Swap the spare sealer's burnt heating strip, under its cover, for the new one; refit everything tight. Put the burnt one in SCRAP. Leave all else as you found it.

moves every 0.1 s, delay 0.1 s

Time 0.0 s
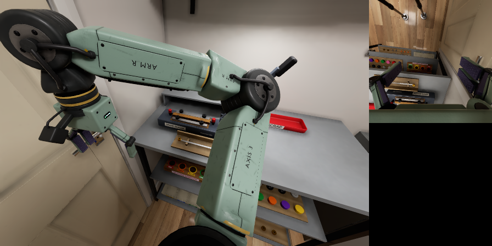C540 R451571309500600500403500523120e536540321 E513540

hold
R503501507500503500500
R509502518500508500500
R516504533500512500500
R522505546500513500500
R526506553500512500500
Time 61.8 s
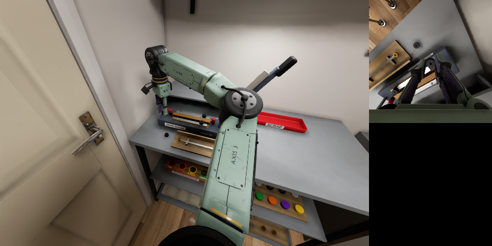C540 R471597389501600500463500593020e535553328 E513540

R475519481500554501500
R483531487499555501500
R491538493500554501500
R497540498500555501500
R500537500500554500500
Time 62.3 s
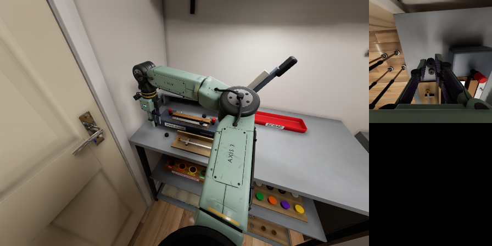C540 R463613383500600500558500581020e535554328 E513540

R501528500500540500500
R500519500500519500500
R500510500
hold
hold
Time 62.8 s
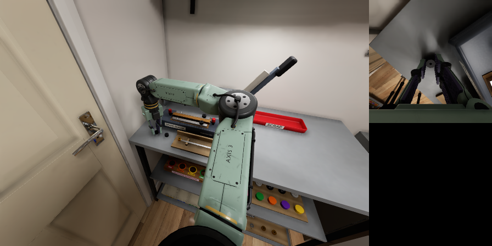C540 R463622383500600500583500555020e535556329 E513540

R500500500500500500511
hold
hold
R500500500
R500497500500501500500
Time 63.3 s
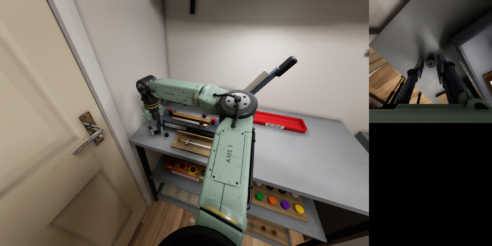C540 R463622383500600500583500555031e535556329 E513540

R500487500500503500500
R502474501500509500500
R508465502500526500500e503487494
R516465504500543500500e508492494
R528473506500552500500e514491490
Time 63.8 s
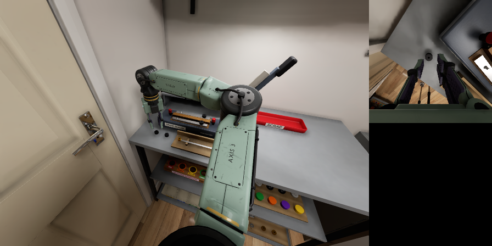C540 R465611383500600500595500531031e536552328 E513540

R537483508500553500500e519497490
R542490510500553500500e522501489
R543493510499553500500e520497488
R543494510499553500500e517492487
R542494510500552499500e517501490
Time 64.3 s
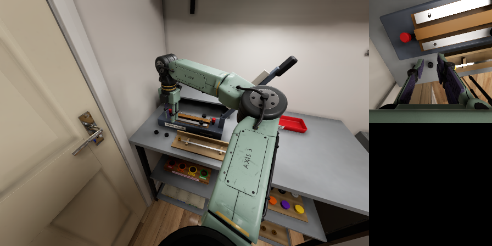C540 R488603388499600500572500431031e547549320 E513540

R544494510500554499500e517503490
R543494509500553500500
R543493510500553500500
R542494509500552500500
R543494510500553499500
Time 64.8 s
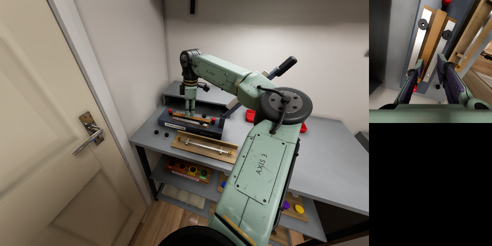C540 R511599393500600500482500402031e554547314 E513540

R541495509500551499500
R533501507500541500500
R523506505500528500500
R512505503500515500500
hold
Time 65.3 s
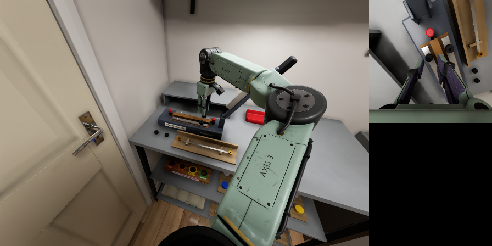C540 R527600396500600500425500433031e556545311 E513540

hold
R500502500500504499500
R500506500500507500500
R500509500500505500500
R500511500500502500500
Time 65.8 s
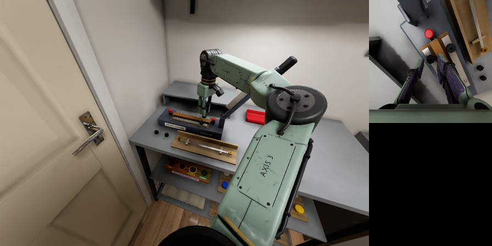C540 R527602396500600500421500439031e557546311 E513540

R500511500
R500511500
hold
R500502500
hold
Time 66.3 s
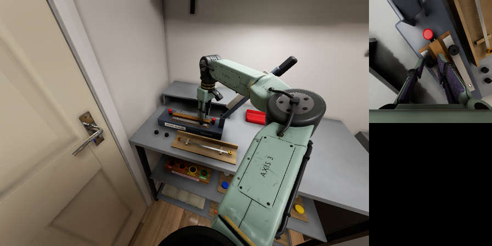C540 R527606396500600500421500439031e558547311 E513540

hold
R500500500500500500469
hold
hold
hold
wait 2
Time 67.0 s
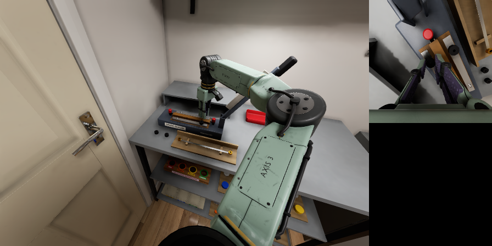C540 R527606396500600500421500439021e558547311 E513540

hold
hold
R500500500500488500500
R500500501500466500500
R500500501500449500500
